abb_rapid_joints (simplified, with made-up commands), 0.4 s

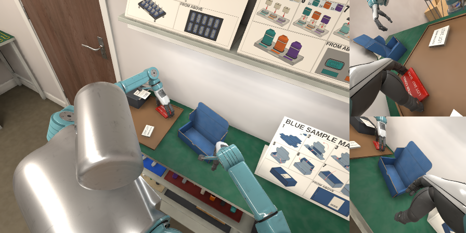R joints 77 44 -73 120 56 -71 48, 471 -102 957, -6 6 -100, 88 48 -3, 62, tips 15 8 125, 21 85 125, 4 85 125. L joints 66 37 -47 44 95 -85 -97, 571 330 849, 9 -1 -100, 3 100 -1, 91, tips 15 5 124, 22 -101 125, 4 -102 125. Torso joints 293. Base. Camera 17 -292 1741, 48 46 -75, 72 -69 3
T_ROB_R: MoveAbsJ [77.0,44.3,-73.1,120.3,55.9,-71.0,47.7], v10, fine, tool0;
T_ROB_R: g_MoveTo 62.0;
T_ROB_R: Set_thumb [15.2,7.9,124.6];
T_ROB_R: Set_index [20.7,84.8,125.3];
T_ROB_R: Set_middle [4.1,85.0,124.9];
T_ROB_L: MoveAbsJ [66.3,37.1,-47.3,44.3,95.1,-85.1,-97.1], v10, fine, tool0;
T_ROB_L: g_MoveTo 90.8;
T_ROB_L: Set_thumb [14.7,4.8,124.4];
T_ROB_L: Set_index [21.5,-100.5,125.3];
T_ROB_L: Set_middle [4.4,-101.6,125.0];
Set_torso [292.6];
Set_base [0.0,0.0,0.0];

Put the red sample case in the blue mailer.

T_ROB_R: MoveAbsJ [77.0,44.4,-73.1,120.4,55.9,-71.0,47.8], v10, fine, tool0;
T_ROB_R: g_MoveTo 62.2;
T_ROB_R: Set_thumb [14.8,7.6,124.2];
T_ROB_R: Set_index [20.6,85.0,125.3];
T_ROB_R: Set_middle [4.2,85.2,124.9];
T_ROB_L: MoveAbsJ [66.4,38.4,-47.0,47.4,95.1,-85.8,-94.9], v40, fine, tool0;
T_ROB_L: g_MoveTo 75.8;
T_ROB_L: Set_thumb [15.8,-12.7,126.2];
T_ROB_L: Set_index [21.2,-88.6,127.1];
T_ROB_L: Set_middle [4.3,-96.0,125.8];
Set_base [-0.1,0.0,0.0];
